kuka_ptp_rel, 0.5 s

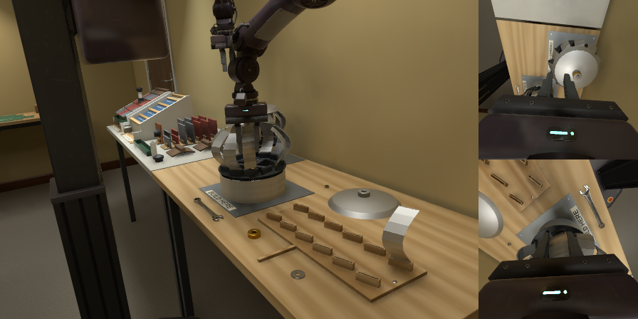R joints 79 27 -109 114 -71 -19 116, 327 -70 933, -1 1 -100, -86 51 1, 34. L joints 130 53 -137 96 -74 21 35, 496 358 1132, 0 0 -100, 100 0 0, 22. Torso joints 867. Base. Camera -114 -897 1183, 42 86 -29, 88 -46 -8

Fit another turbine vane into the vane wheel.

R: PTP_REL {A1 -1.31, A2 -0.24, A3 -0.81, A4 -1.40, A5 1.31, A6 -1.14, A7 -1.31}
R: GRIP(21.9)
